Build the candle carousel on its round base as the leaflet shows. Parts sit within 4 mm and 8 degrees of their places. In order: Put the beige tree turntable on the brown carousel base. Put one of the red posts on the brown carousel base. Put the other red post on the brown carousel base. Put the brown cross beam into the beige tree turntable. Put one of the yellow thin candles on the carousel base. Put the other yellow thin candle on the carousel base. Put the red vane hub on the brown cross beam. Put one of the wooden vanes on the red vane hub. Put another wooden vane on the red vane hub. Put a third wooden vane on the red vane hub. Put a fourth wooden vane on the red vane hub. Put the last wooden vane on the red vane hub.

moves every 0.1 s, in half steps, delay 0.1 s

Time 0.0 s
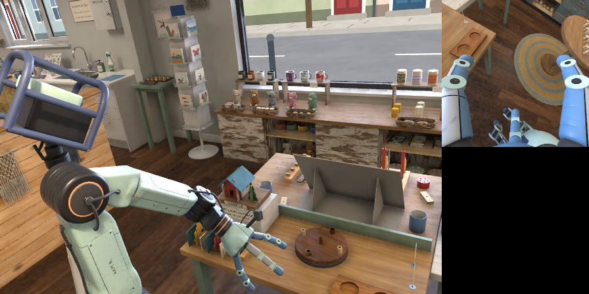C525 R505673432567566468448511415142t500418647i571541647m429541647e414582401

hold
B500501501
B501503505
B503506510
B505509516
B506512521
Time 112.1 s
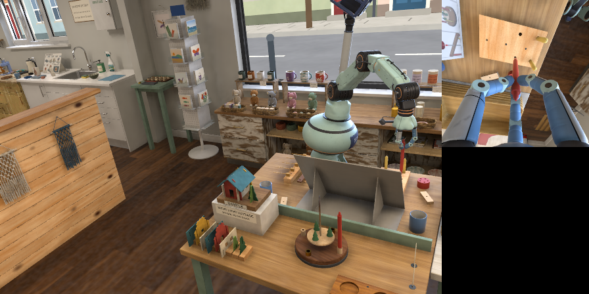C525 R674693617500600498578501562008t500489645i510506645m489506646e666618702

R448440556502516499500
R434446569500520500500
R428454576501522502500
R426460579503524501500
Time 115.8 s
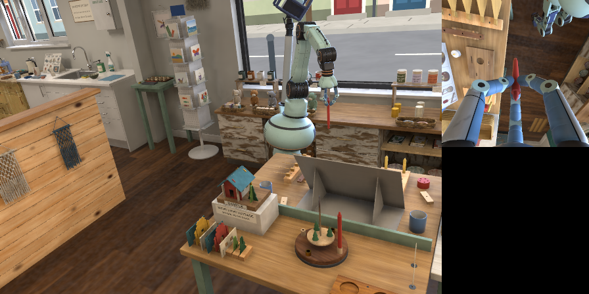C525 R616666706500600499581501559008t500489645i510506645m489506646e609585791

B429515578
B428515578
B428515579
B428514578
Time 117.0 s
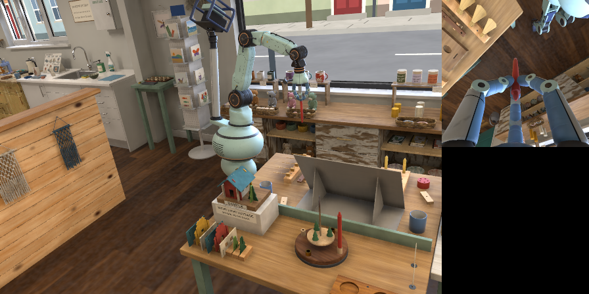C525 R586666741501600499522501598008t500489645i510506645m489506645e528585801

B447512558
B451511553
B455510549
B461509543
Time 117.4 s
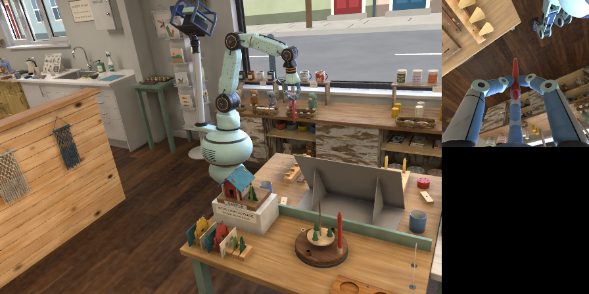C525 R576666745501600499505501600008t500489645i510506645m489506645e507585794

B466509538
B470508533
B475506527
B480505522
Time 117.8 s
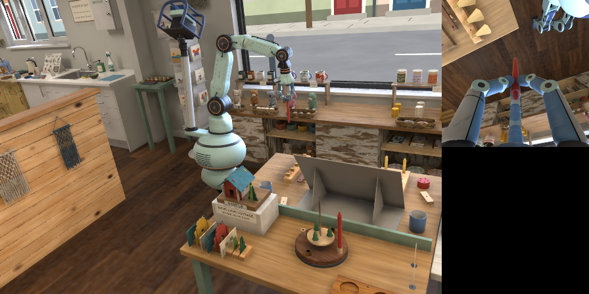C525 R569666748501600499494501600008t500489645i510506645m489506645e494585788

B486504516
B492503510
hold
B498501501
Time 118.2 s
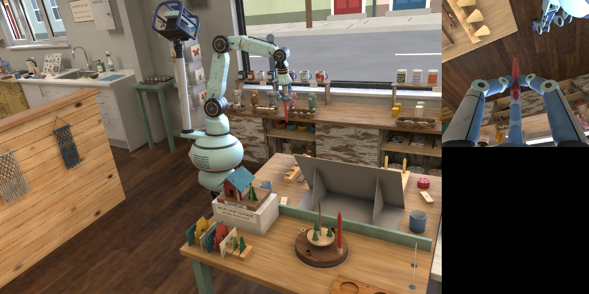C525 R566666748501600500489501599008t500489645i510506645m489506645e489585785

B496502502
B492504505
B488505507
B485507509
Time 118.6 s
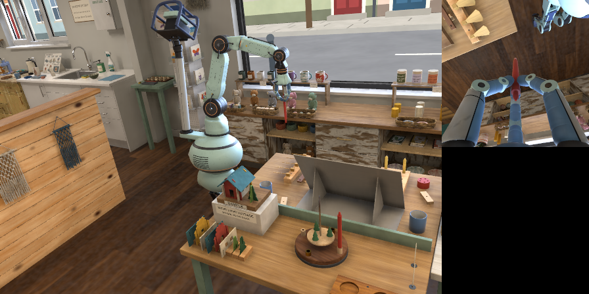C525 R565666748501600499488501599008t500489645i510506645m489506645e488585784

B482508511
B479510513
B476512515
B473513516
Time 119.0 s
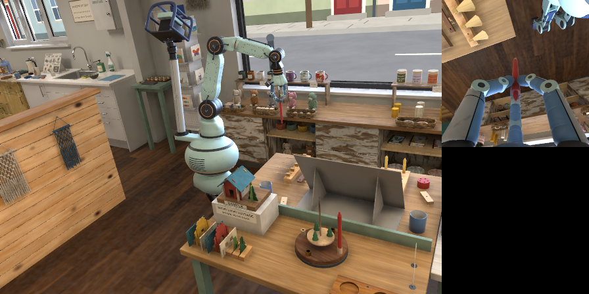C525 R559666747501600499485501599008t500489645i510506645m489506645e480585780

B470514518
B467515520
B465516522
B462518524
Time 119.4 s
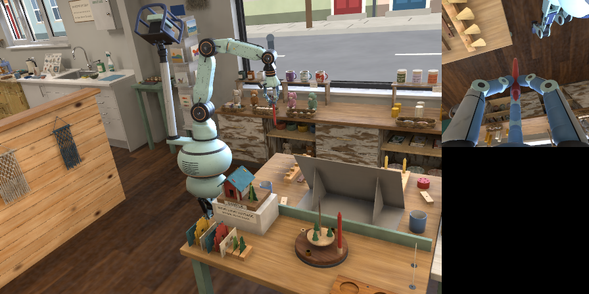C525 R549666745501600499480501598008t500489645i510506645m489506645e469585773

B459519526
B457520526
B454521528
B451522530
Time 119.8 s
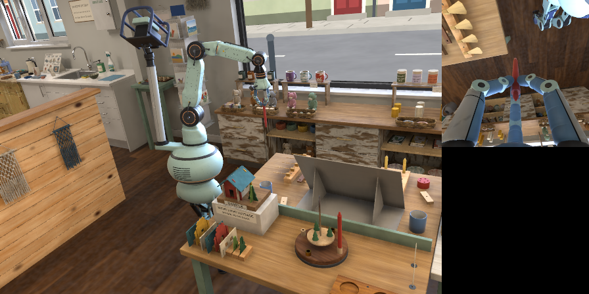C525 R533666740501600500472501596008t500489645i510506645m489506645e453585763

B449524531
B447525532
B445525534
B443525535
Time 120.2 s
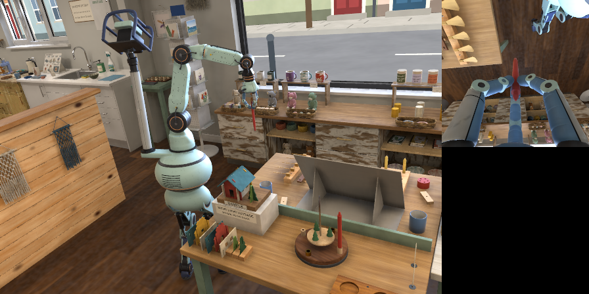C525 R516666733501600500462501593008t500489645i510506645m489506645e435585749

B441526536
B440527537
B438528538
B436529539
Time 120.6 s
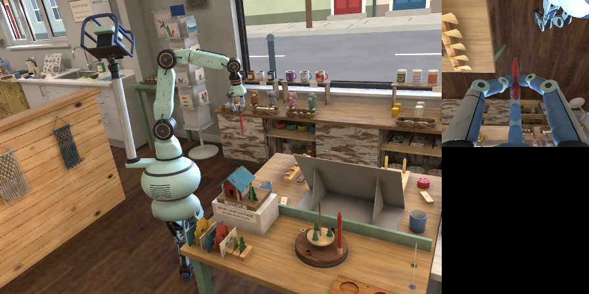C525 R498666724501600500452501588008t500489645i510506645m489506645e415585731

B434530540
B435530540
B434530540
B432530541
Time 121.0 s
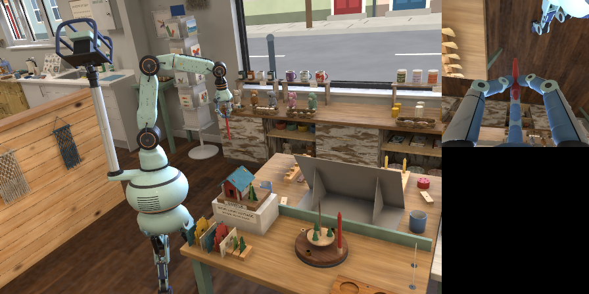C525 R479666711501600500442501581008t500489645i510506645m489506645e396585708

B432530542
B431530542
B431531542
B430531542
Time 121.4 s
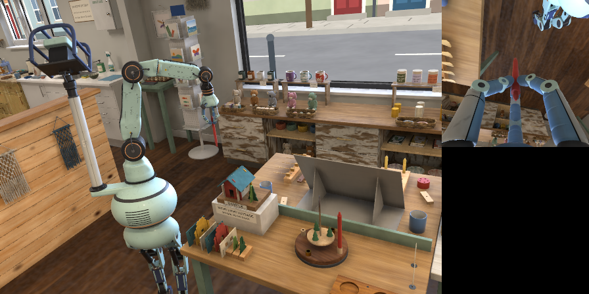C525 R463666697501600500433501574008t500489645i510506645m489506645e380585681

B431531542
B430531542
B431531542
B432530542
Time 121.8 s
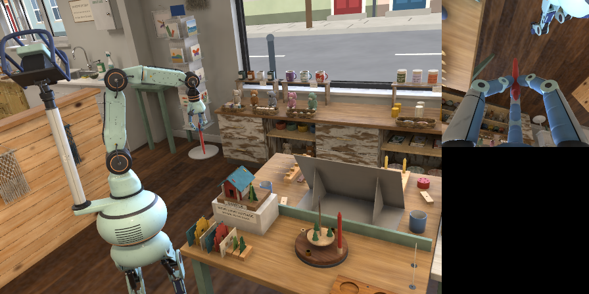C525 R445666676501600500423501564008t500489645i510506645m489506645e366585652

B432530542
B433530541
B434530540
B434529540
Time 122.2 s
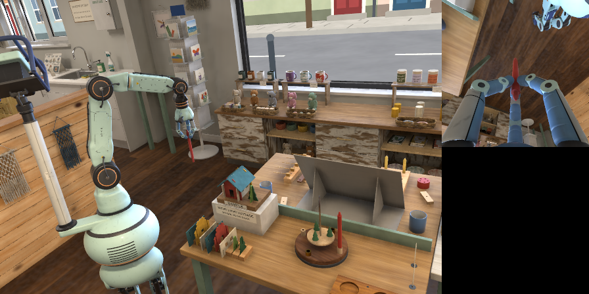C525 R432666657501600501416501554008t500489645i510506645m489506645e356585623

B436529539
B437528539
B439527537
B441527536
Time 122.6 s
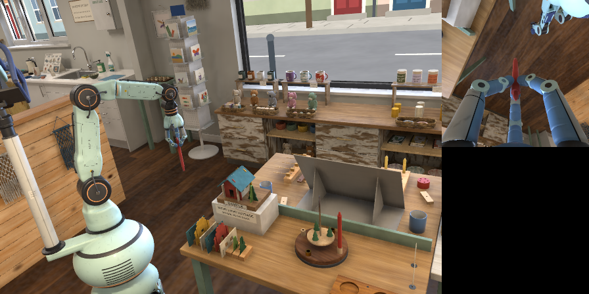C525 R423666639501600501411501545008t500489645i510506645m489506645e351585594

B442527535
B444525534
B446524533
B448524532
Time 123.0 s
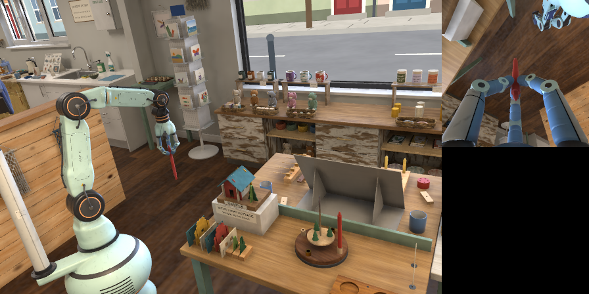C525 R415666618501600501406501534008t500489645i510506645m489506645e349585567

B450523531
B454521529
B456521527
B458520526
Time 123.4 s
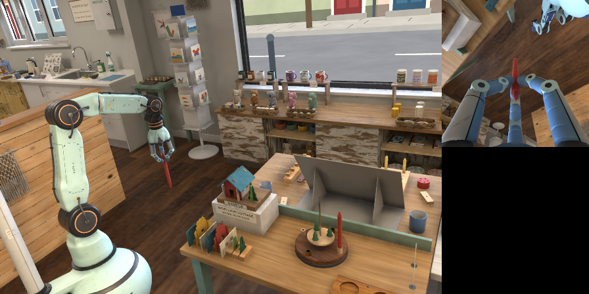C525 R411666601501600501403501525008t500489645i510506645m489506645e350585545

B460518524
B464517522
B466516521
B470514519
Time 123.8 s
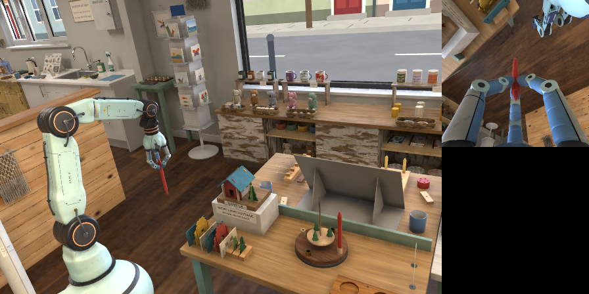C525 R409666589501600501402501519008t500489645i510506645m489506645e352585526

B473513517
B475512515
B478510513
B481509511
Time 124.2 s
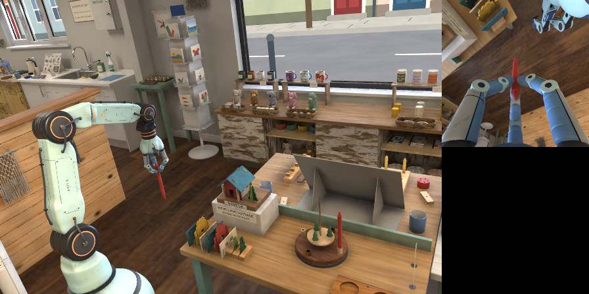C525 R408666579501600501401501513008t500489645i510506645m489506645e354585513

B485507509
B488506508
B492504506
B495503504
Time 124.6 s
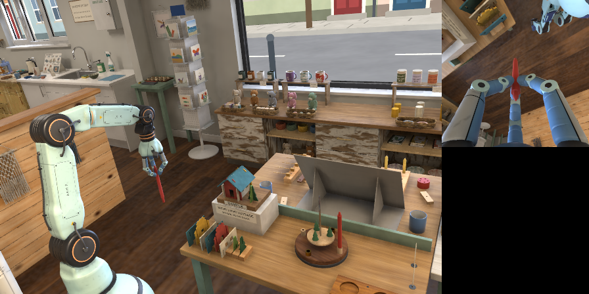C525 R407666574501600501401501510008t500489645i510506645m489506645e356585506

hold
hold
hold
B497499500
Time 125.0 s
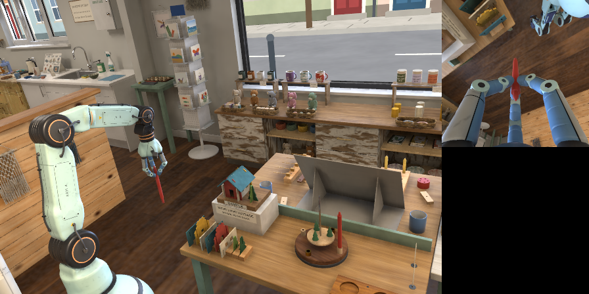C525 R407666573501600501400501510008t500489645i510506645m489506645e356585505

B489495499
B478489497
B466483495
B456479494
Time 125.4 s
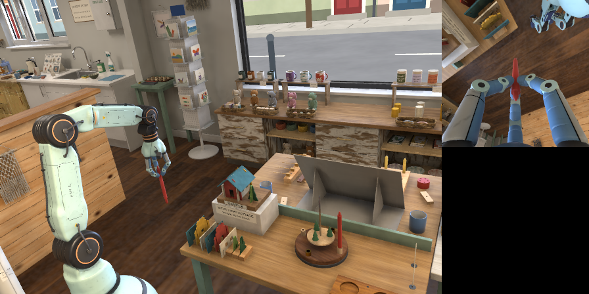C525 R413666571501600501401501510008t500489645i510506645m489506645e361585503

B449475494
B446473493
B445473492
B447474493
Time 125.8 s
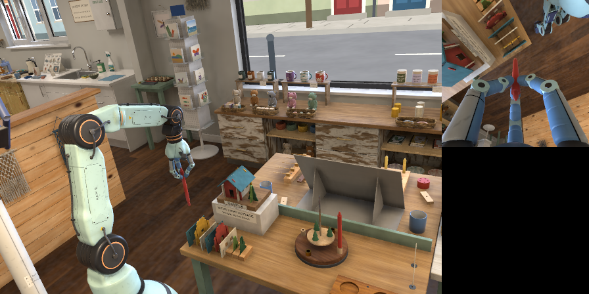C525 R439666560501600501401501512008t500489645i510506645m489506645e383585495

B451476494
B459480495
B469485495
B481491497
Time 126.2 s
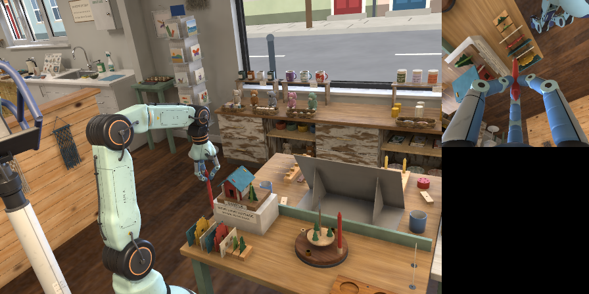C525 R462666551500600501401500514008t500489645i510506645m489506645e406585486

B492496499
hold
hold
hold
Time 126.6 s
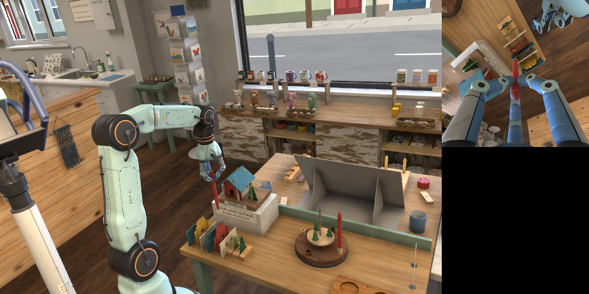C525 R465666549501600501401501514008t500489645i510506645m489506645e411585484

hold
hold
hold
hold
R513500499
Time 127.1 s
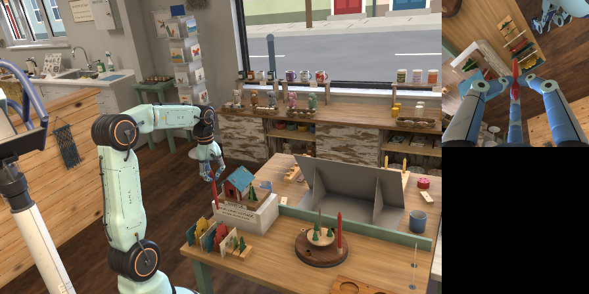C525 R465666549501600501401501514008t500489645i510506645m489506645e411585484

R527502497500502500500i483488487
R547504492500506500500
R565506489500508500500
R582506488500510500500i482488487
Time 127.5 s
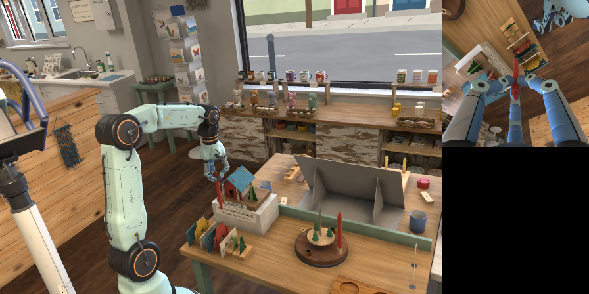C525 R471667548501600501401500516008t500489645i510506645m489506645e414585485

R596508486500514500500m518489488
R605510484499516498500t500514492
R606512483499518498500
R605512484499520498500
